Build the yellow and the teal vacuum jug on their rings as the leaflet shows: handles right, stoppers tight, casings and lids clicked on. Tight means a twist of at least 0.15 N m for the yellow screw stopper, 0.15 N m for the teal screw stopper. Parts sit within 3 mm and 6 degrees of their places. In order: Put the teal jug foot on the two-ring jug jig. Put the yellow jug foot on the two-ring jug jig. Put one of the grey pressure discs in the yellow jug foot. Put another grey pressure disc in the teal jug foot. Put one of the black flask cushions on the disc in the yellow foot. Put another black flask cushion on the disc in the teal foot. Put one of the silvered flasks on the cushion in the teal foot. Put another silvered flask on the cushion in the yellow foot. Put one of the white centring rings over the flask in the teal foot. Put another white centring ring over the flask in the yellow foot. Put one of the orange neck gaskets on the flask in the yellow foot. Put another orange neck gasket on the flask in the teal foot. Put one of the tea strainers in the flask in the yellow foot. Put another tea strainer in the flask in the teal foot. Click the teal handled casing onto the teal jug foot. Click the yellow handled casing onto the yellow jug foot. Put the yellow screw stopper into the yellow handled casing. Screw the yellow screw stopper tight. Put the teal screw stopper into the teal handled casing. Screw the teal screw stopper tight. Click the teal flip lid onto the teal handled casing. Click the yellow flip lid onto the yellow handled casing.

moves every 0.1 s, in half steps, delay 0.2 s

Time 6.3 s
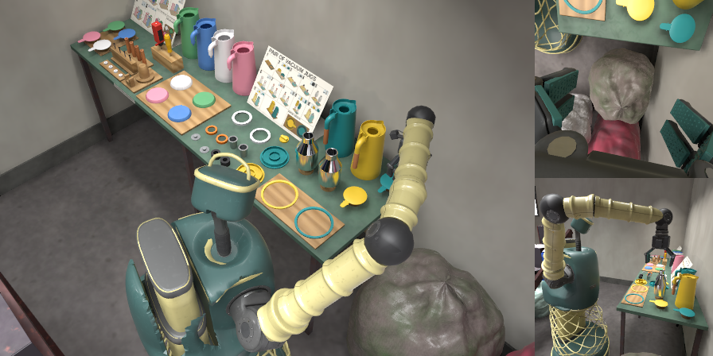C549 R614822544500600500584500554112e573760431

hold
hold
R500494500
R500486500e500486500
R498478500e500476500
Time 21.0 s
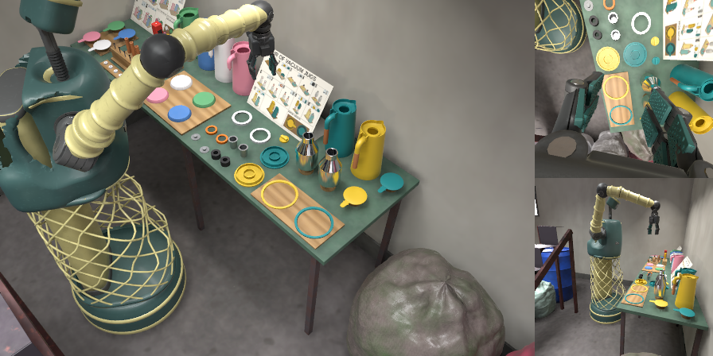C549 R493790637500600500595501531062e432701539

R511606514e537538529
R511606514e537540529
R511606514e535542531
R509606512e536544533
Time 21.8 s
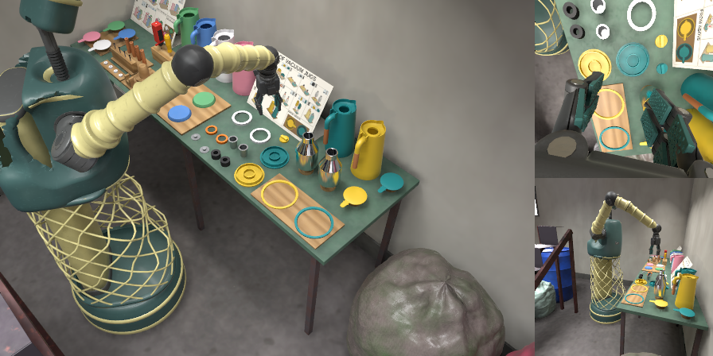C549 R497838643499600500595501531062e448719552

R511608514e533558540
R511606512e531562538
R511606512500500498500e529564539
R511604514e527568539
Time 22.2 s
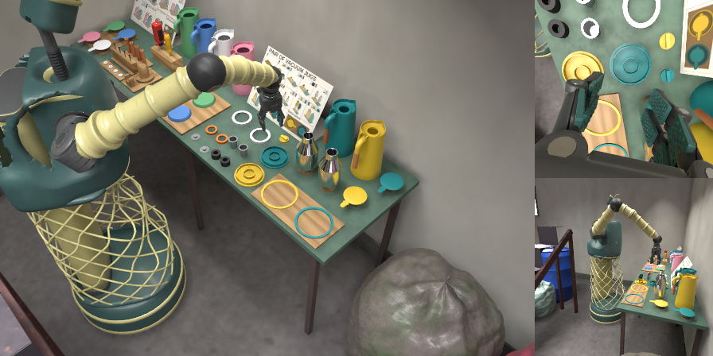C549 R500862646499600500595501531062e456731561

R509604514e525570538
R509602512
R508582510
R508558507
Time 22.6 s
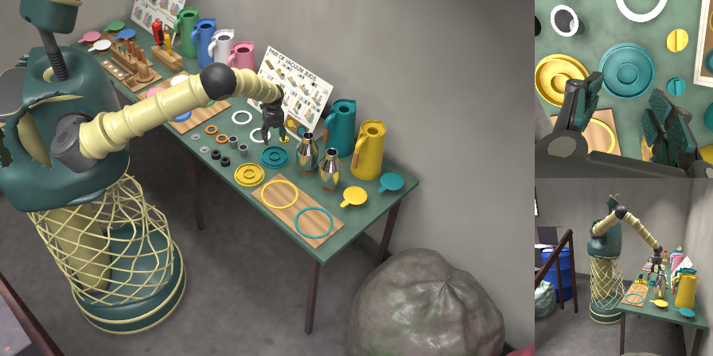C549 R502885649499600499595501531062e462747569

R503530503
hold
R500498500
hold
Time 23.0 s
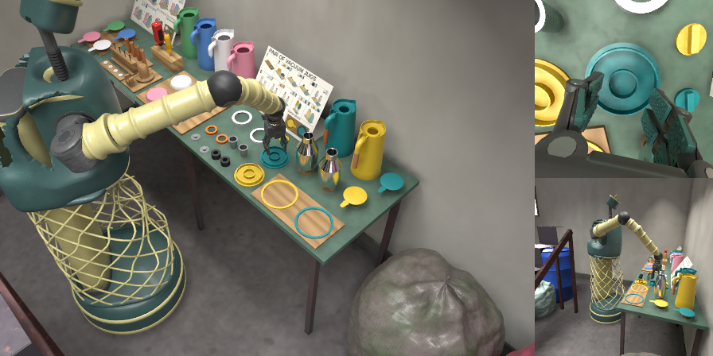C549 R503899650499600500595501531062e465757575

R500502500
R498516502
R497532503
R496540501
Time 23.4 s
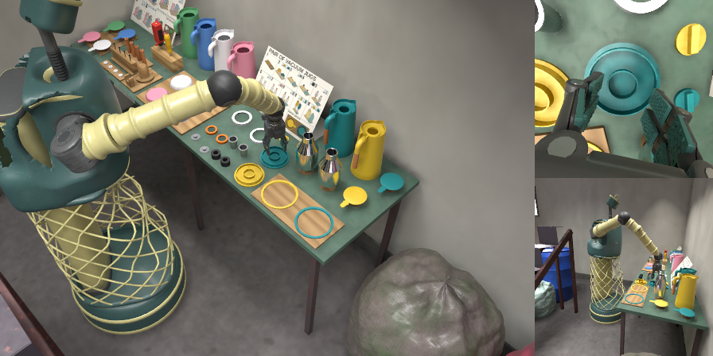C549 R503899650500600500595500531062e465757575

R498540498
R498534500
R498526500
R498514500
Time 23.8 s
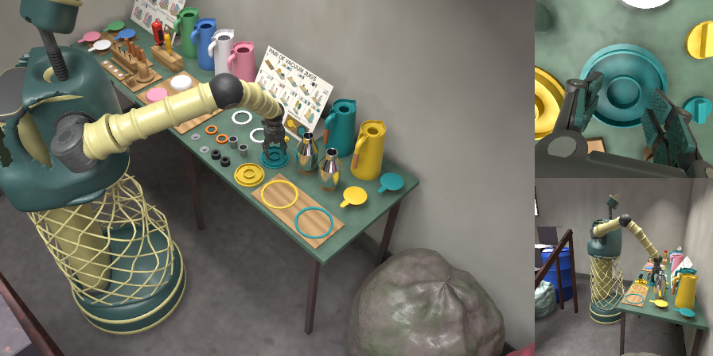C549 R503907651500600500595501531062e466762577

R500504500
R498500502
hold
hold
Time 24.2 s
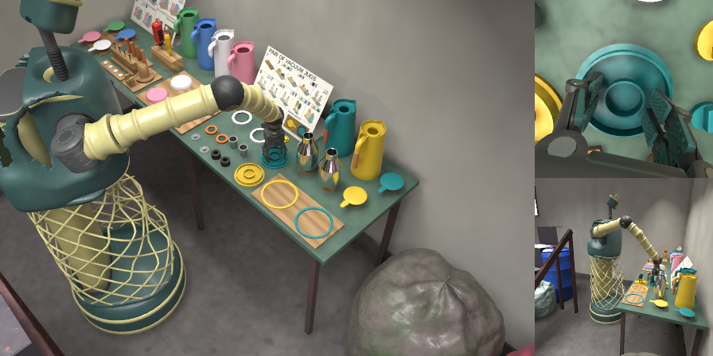C549 R503911651500600500595500531062e466764578

hold
R500498500500500500460
R500498500500500500460
R500500500500500500460
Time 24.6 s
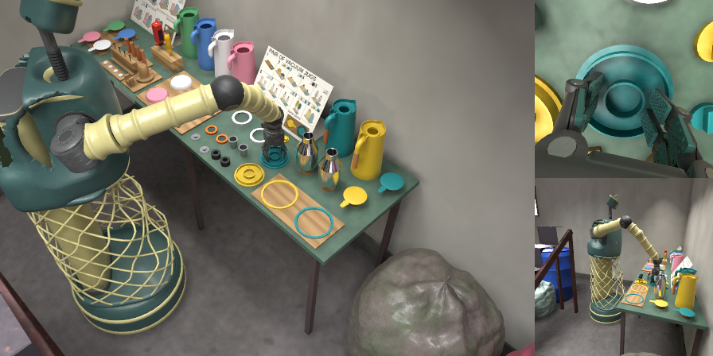C549 R502911651500600500595500531062e466764579

R500500500500500500490
R500486500500500500490e501494487
R500460500500500500490
R500432500500502500500
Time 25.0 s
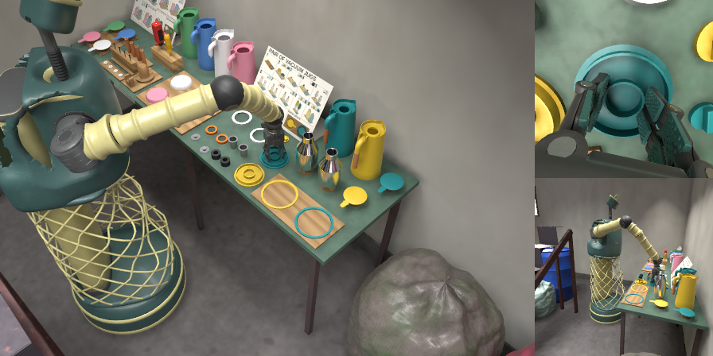C549 R502911651500600500595500531049e466764579

R498410500500504500500
R498398500
R500396500500504500500e483436469
R501396496500504502500e482440465
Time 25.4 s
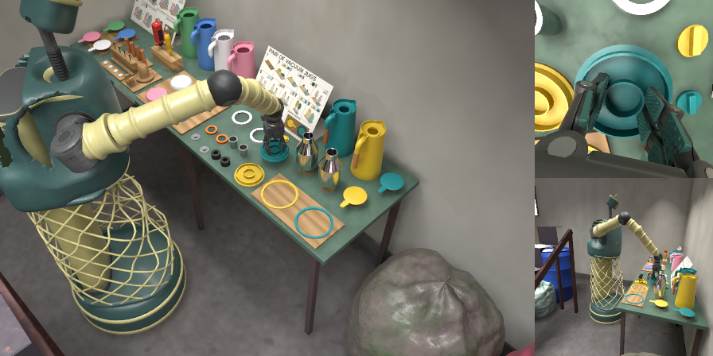C549 R502897651500600500596500529049e464755575

R504396491500504502500e480440465
R508400480500506502500e479444460
R515406466498506500500e479448451
R523420446498506500500
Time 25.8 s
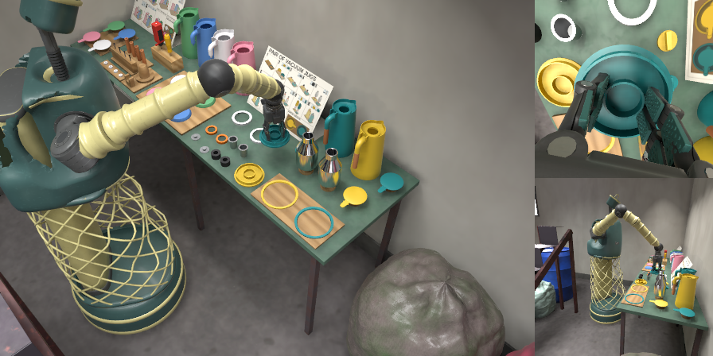C549 R503875650500600501596500527049e460740568

R529438428500506502500
R535458417500506502500
R540478409
R541496405498504500500e502502432
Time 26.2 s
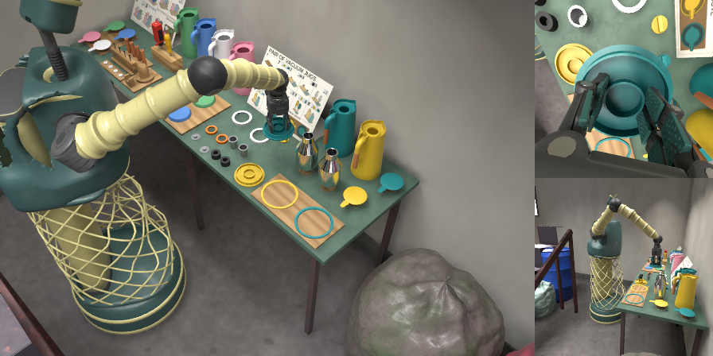C549 R507857639500600500597500522049e456730555

R542508403e504510432
R541512405500504500500e502512436
R540512403500506498500e499512439
R539512406498506498500e499514441
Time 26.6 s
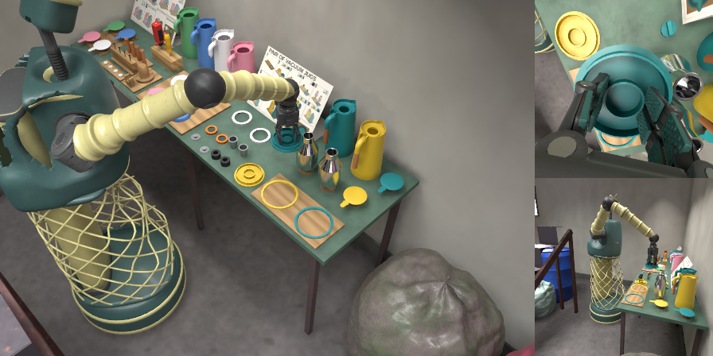C549 R517855618499600500598500520049e456730539

R538512404
R539514408500504500500
R539516408500504500500
R537520408500504500500
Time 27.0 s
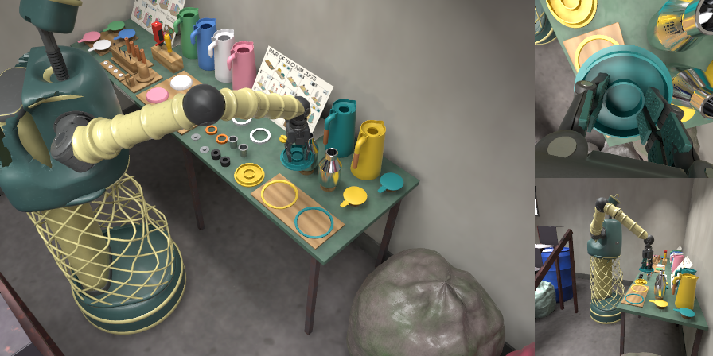C549 R525858597500600500599500516049e456733525

R536528410500504498500e502530452
R535544415498506498500e506538460
R532558423498506500500
R527572437500504500500
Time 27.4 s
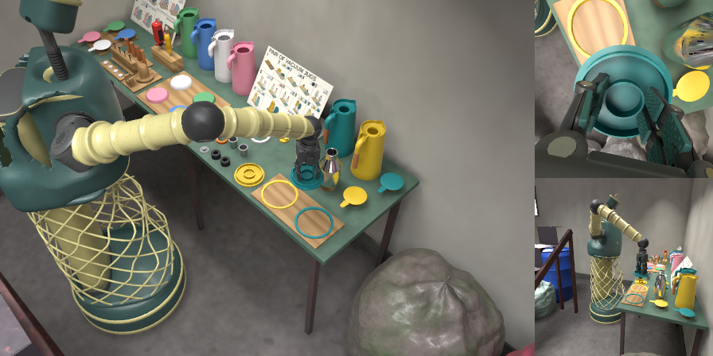C549 R534863577500600501599500513049e456739514

R520584453500504498500
R513590466500506498500
R508594480e524560505
R504586491500504498500e523556509
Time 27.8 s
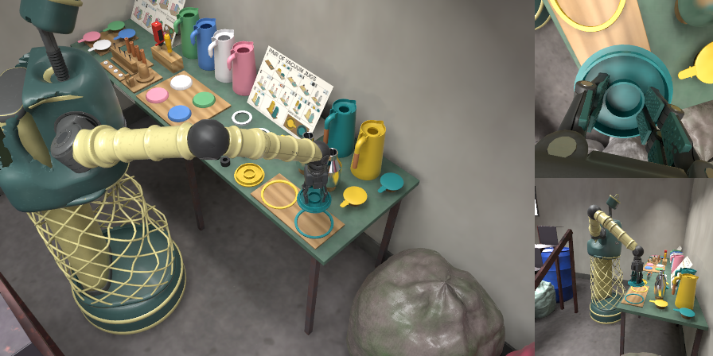C549 R540879562499600501600501509049e459750509

R502568498e517542511
R498542502e510526508
R499514504
R499500504
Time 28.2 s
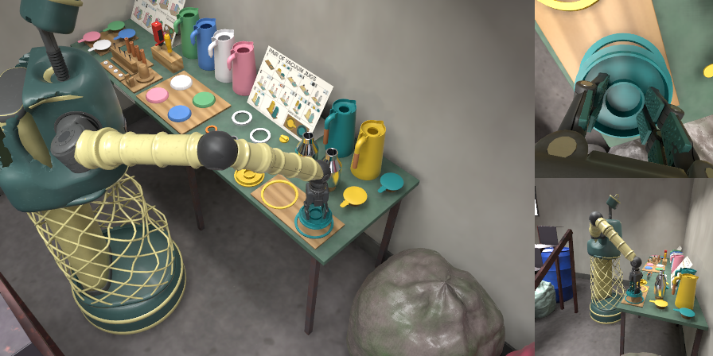C549 R542898559499600500600501506049e464762511

R498498502
hold
R498508502
R497524505
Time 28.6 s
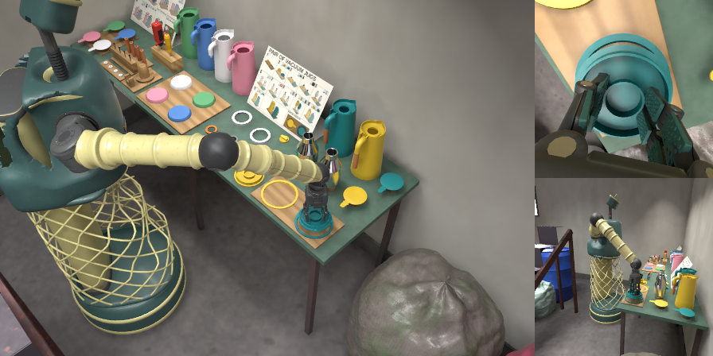C549 R542900559500600500600500506049e464763511

R497532505
R499528504
R498522502
R496520499
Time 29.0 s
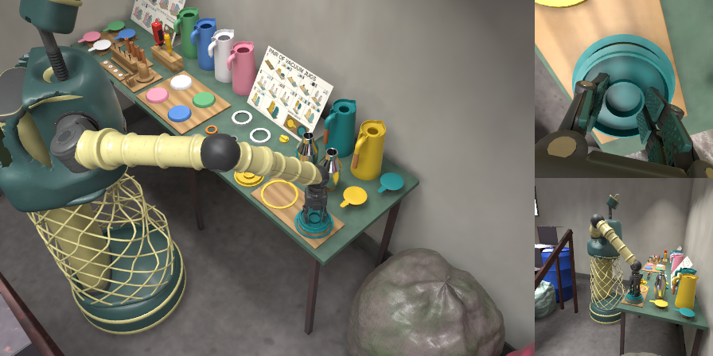C549 R541904560500600500600500506049e465766513

R498514498
R500506502
hold
hold
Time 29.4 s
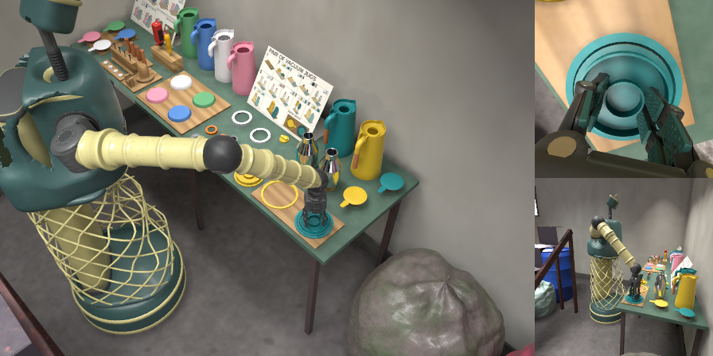C549 R541909560500600500600500506049e466769514

hold
R500502500500500500512
hold
hold
hold
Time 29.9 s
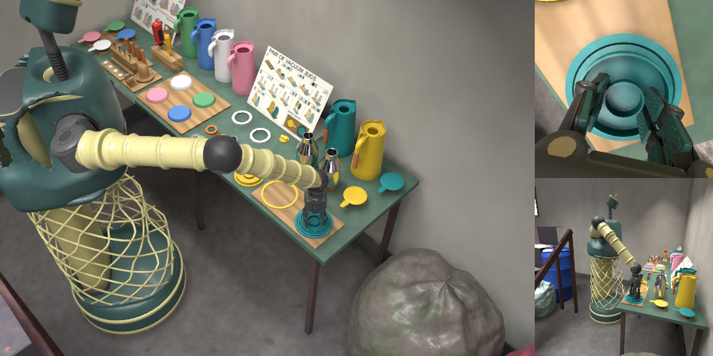C549 R541909560500600500600500506051e466769514

R498484500
R498460500
R485446514e488458492
R461450537e489450505
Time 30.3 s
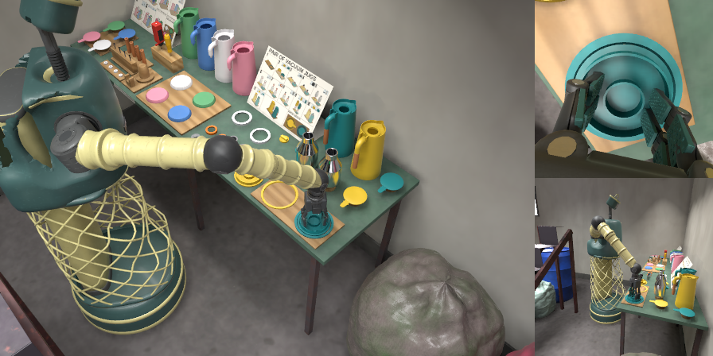C549 R541908560500600500600500506061e466768514

R443464559e490448521
R433484570e495456534
R430498573e499464541
R428502575e500468547
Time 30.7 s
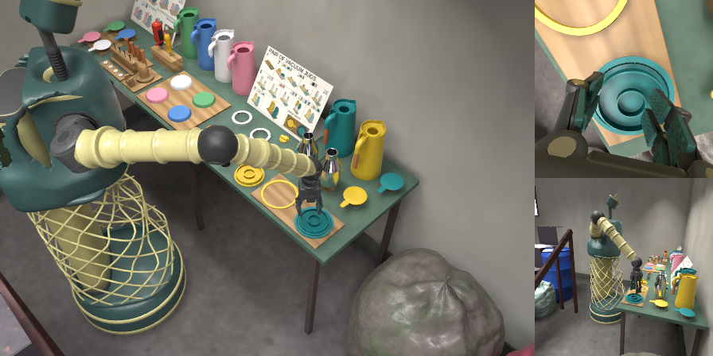C549 R534898567500600500600500506061e463757515

R428502573e499470551
R428502573e498468556
R430502573e498472558
R428500575e497474562
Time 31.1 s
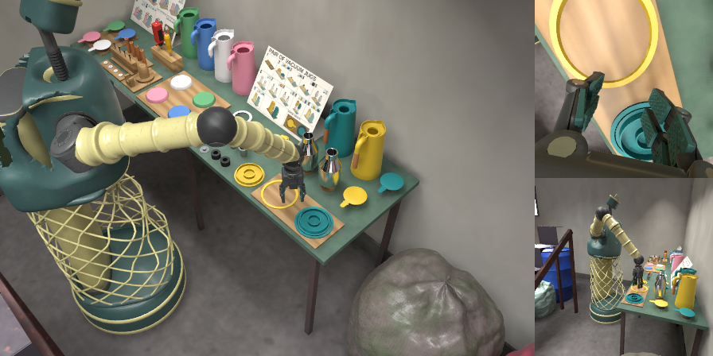C549 R518898583500600500600500506061e463749526

R426502575e496476568
R428502575e495478571
R430502573
R428502573
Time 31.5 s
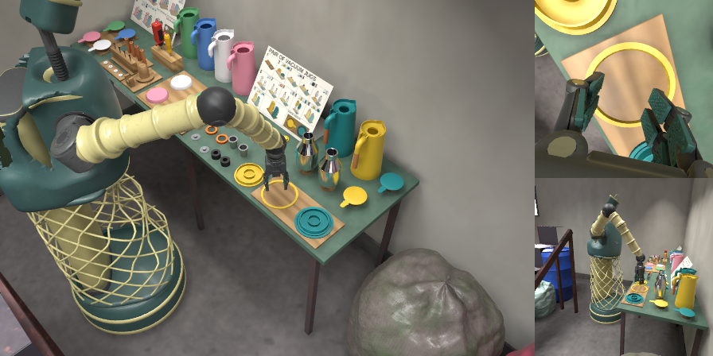C549 R502898599500600500600500506061e462743541

R430502573
R429502571
R438502563e485488565
R451502548
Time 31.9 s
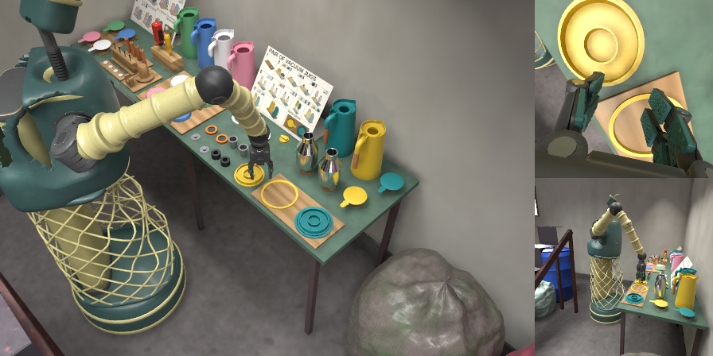C549 R486899615500600499600500506061e460738559

R470502529
R488500513
hold
hold
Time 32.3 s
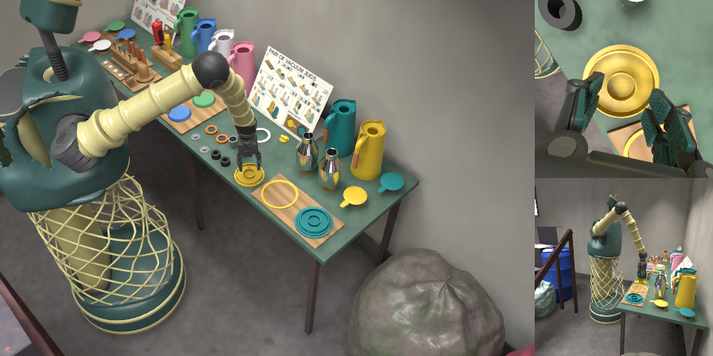C549 R475899625500600499600500506061e456736572

hold
R497516497
R497532495
R499540494
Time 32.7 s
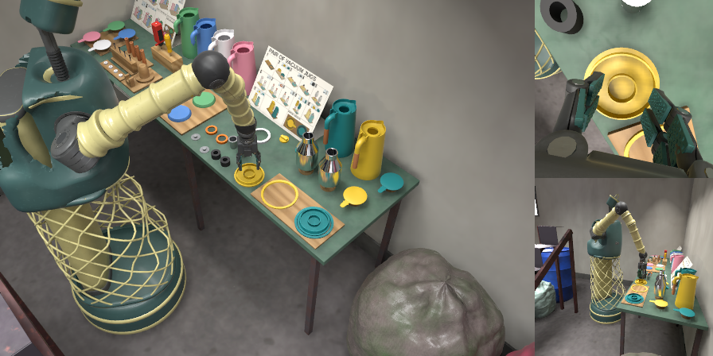C549 R475899626500600500600500506061e457736571

R501538494502500500500
R499534496
R500526500
R500514502
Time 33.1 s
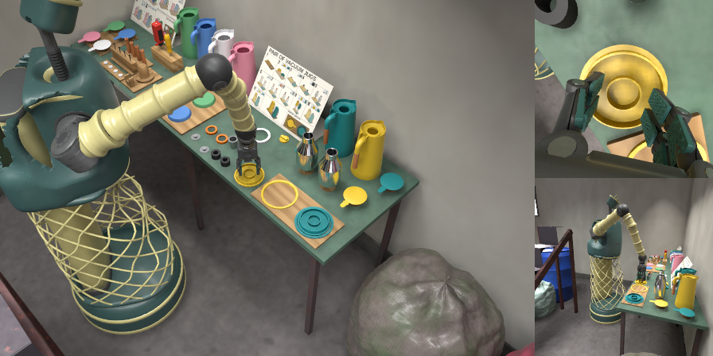C549 R475907624500600500600500506061e458741575

hold
hold
hold
hold
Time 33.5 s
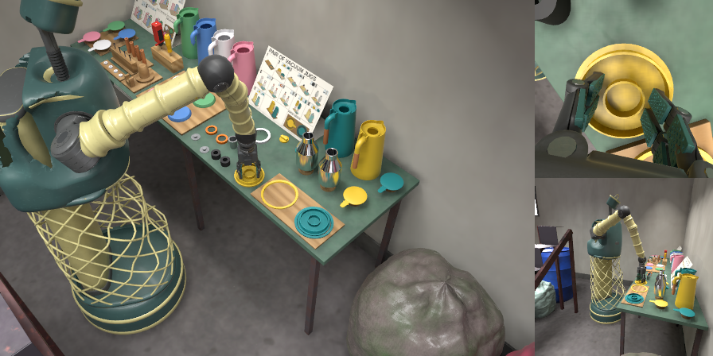C549 R475911624500600500600500506061e459744577

R498500502500500500460
R498500500500500500460
R500498500500500500460
R500498500500500500490
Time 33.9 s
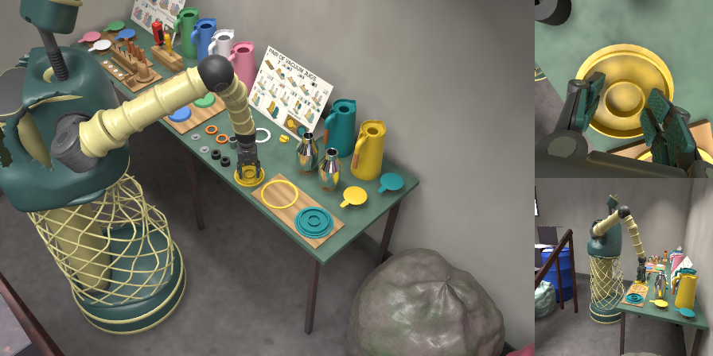C549 R475911625500600500600500506052e459743577

R502496500500500500490
R507476494500500500490
R519454484
R542454460e509484418
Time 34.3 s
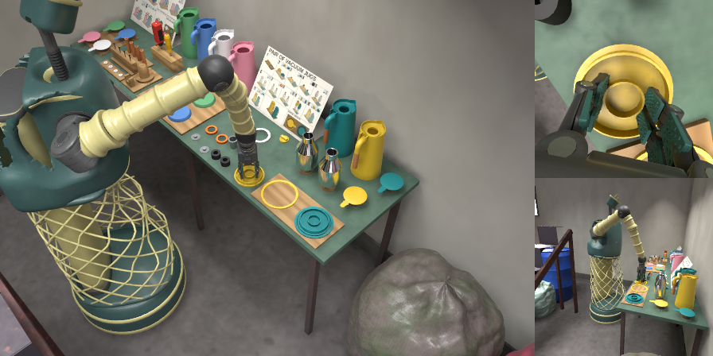C549 R475910624500600500600500506049e459743577

R564468439
R576484428
R580490427
R577492430
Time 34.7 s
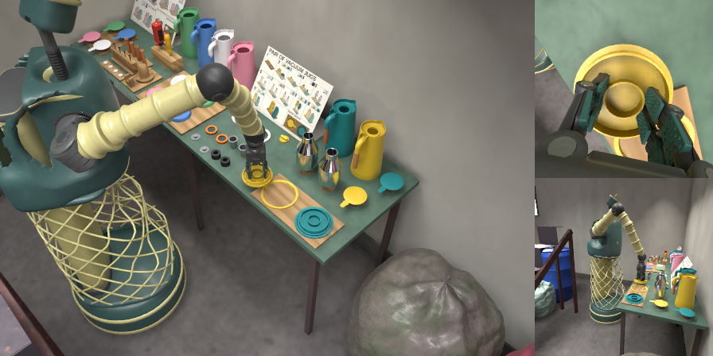C549 R486902614500600501600500506049e460740561

R575490432498500498500
R561494442e505520439
R544496458e502516454
R524498478
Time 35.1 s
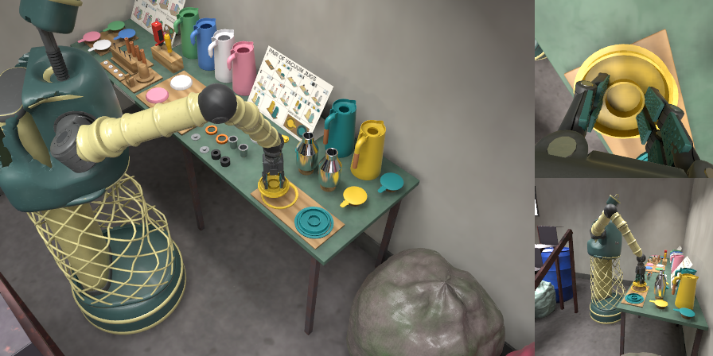C549 R503900599499600500600501506049e463744542

R507496494
hold
hold
hold
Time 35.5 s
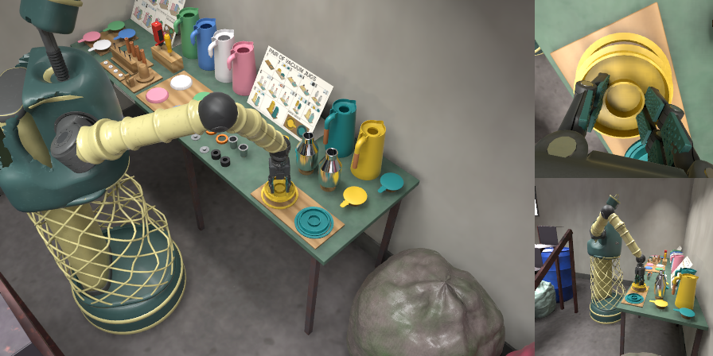C549 R507900595500600500600500506049e463747536

hold
R499500504
R499498506
hold
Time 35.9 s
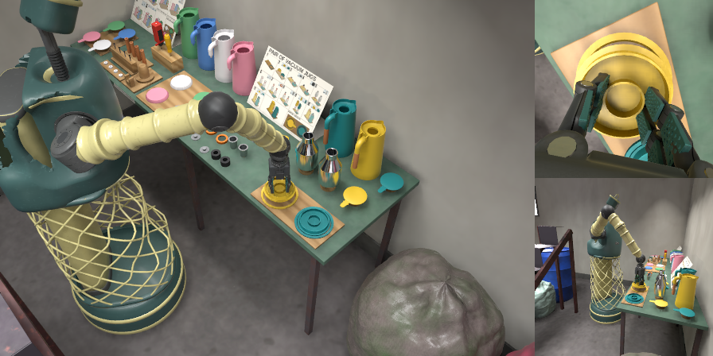C549 R507900595500600500600500506049e463747536

hold
hold
R500518500
R498534500
R498534502
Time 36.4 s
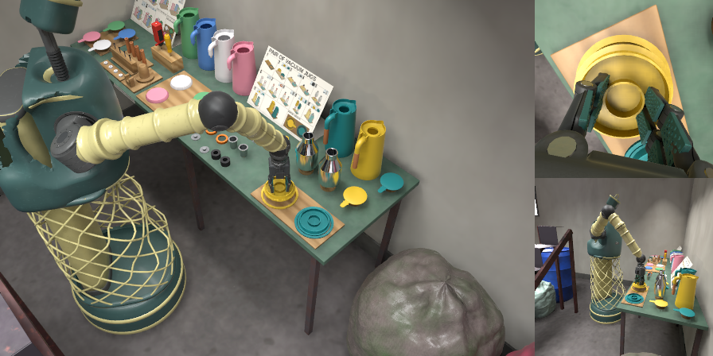C549 R507900596500600500600500506049e463747536

R500526502
R500520498
R500516498
R498510502
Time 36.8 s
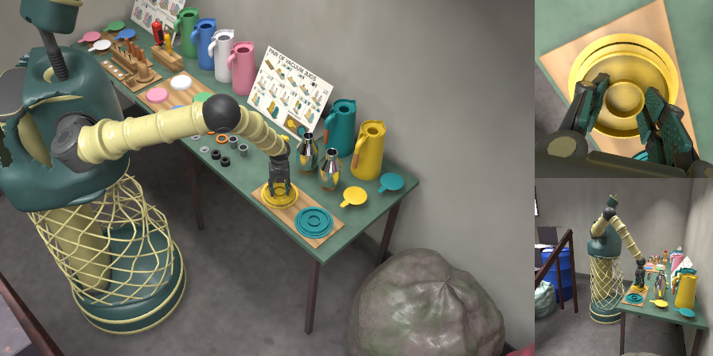C549 R507907596499600500600501506049e465751539

R498504502
hold
hold
R500502500500500500513
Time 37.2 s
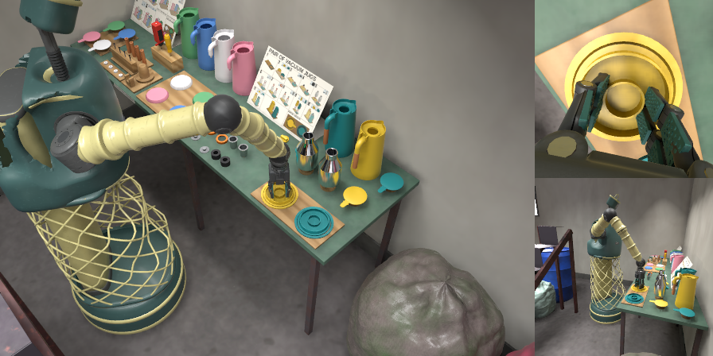C549 R507909596500600500600500506049e466753540

hold
R500502500
hold
R500494500
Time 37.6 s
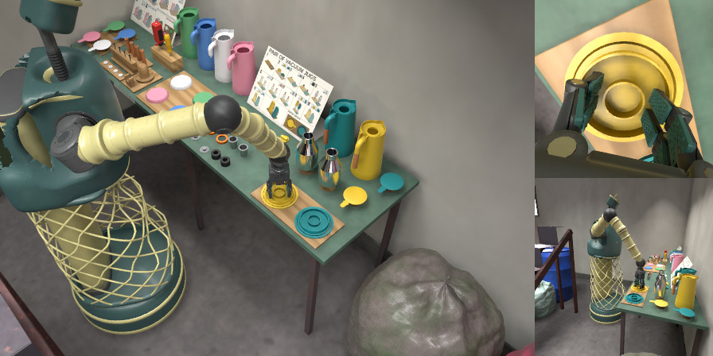C549 R507909596500600500600500506062e466753540

R498472500
R493448506500498500500
R471442527500494500500e484456500
R446452551500490500500
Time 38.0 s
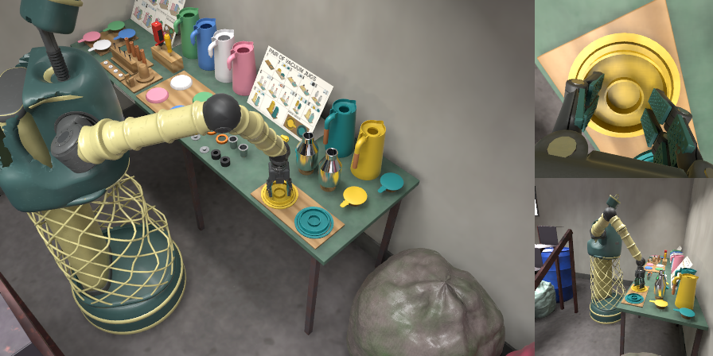C549 R507905596500600500600500506062e465751539

R432472566500488500500
R424488574498488502500
R422496574498488502500e490480568
R422496574500488500500e487480570
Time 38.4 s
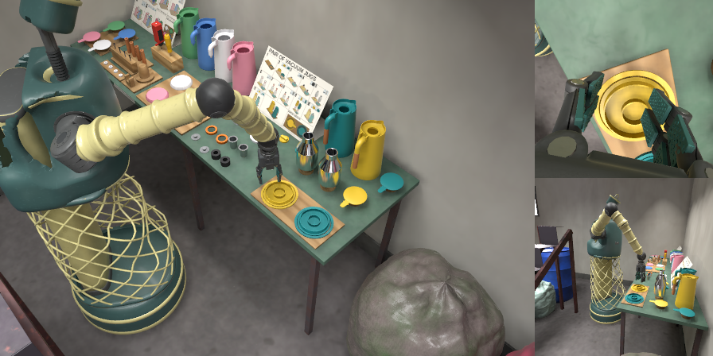C549 R495896607500600500599500514062e462741545

R420496575500488500500
R420496575500490502500
R421498577500490502500
R422498576502488500500
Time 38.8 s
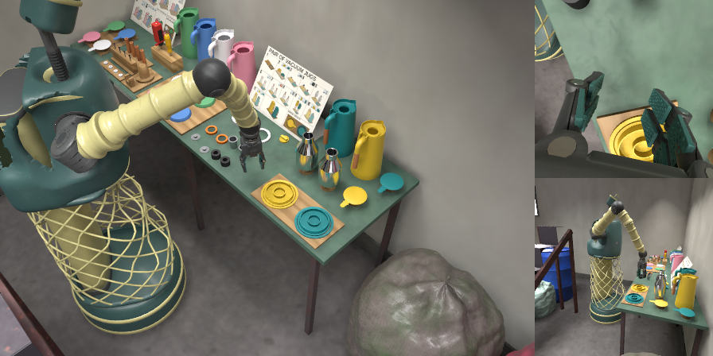C549 R477895623500600500597500523062e458736562

R422496574500488500500e477490573
R420496575500488502500e476494569
R422498572500490502500e473494573
R420498573500490500500e469494574
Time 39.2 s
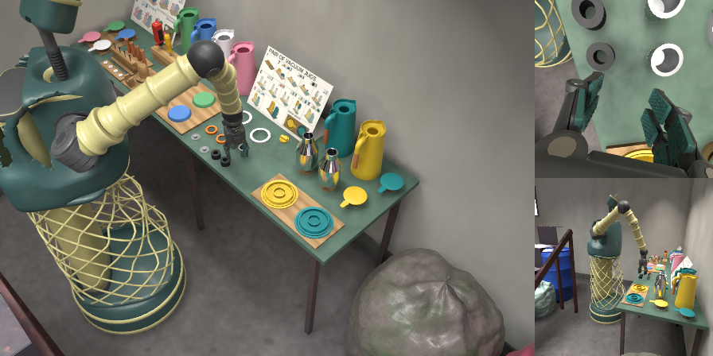C549 R460895640500600499595500531062e453732580

R421498577502488500500e467496573
R422496574502488502500e466498569
R422496572500490502500e469502562
R420498573500490502500e491520541
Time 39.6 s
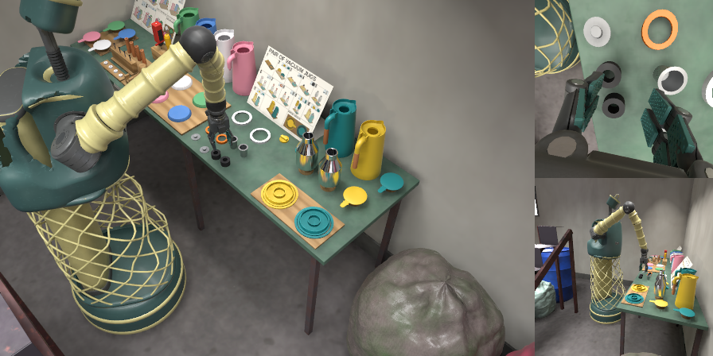C549 R442894656500600500592500539062e445731597

R420500573500488500500e516542517
R422500572500488500500e532558505
R423504570500488502500e536574506
R428512565500490502500e537584508
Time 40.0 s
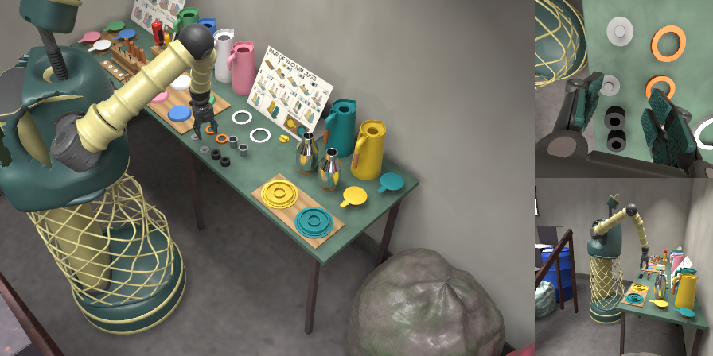C549 R425894672500600499588500547062e443735607

R447526548502490500500e533586509
R468534530502492500500e528576506
R486524513e515542503
hold
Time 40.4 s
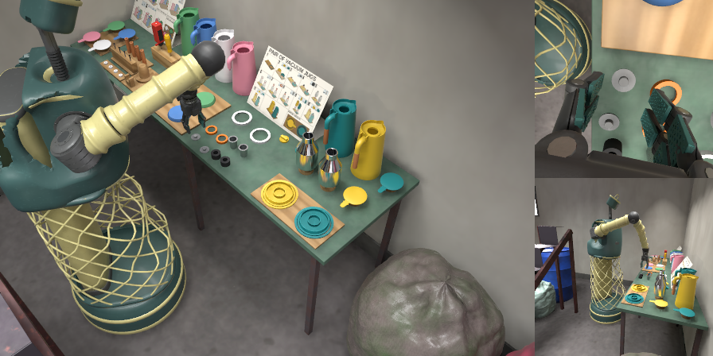C549 R411897684500600500584500554062e450753609

hold
hold
hold
hold
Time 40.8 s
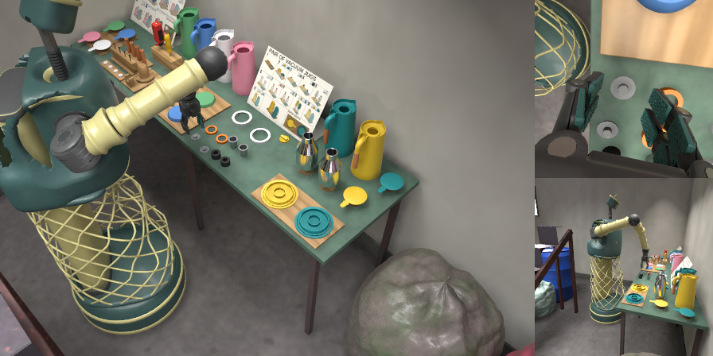C549 R410899686500600500584500554062e452758610

R500500498
R499500496
hold
hold
